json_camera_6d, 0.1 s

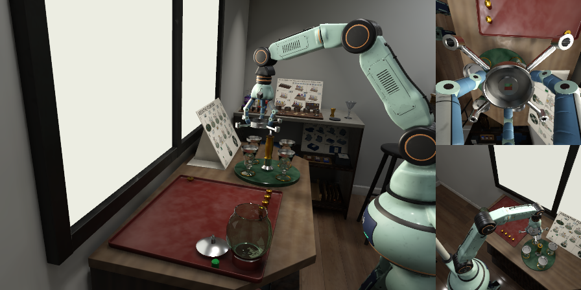R 173 -101 1289, -5 95 30, -71 -25 66, 84, tips 0 -50 146, 43 24 146, -44 25 147. Base. Camera 562, 4 -95 -31
{"arm": {"position": [0.173, -0.101, 1.289], "rotation": [-0.699, 0.182, -0.692, -0.714, -0.246, 0.656], "gripper": 0.084, "thumb": [0.000, -0.050, 0.146], "index": [0.043, 0.024, 0.146], "middle": [-0.044, 0.025, 0.147]}, "base": [0.000, 0.000, 0.000]}

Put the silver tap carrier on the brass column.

{"arm": {"position": [0.203, -0.111, 1.330], "rotation": [-0.698, 0.190, -0.690, -0.714, -0.246, 0.655], "gripper": 0.069, "thumb": [0.000, -0.026, 0.142], "index": [0.009, 0.006, 0.136], "middle": [-0.009, 0.006, 0.136]}, "base": [0.000, 0.000, 0.000]}
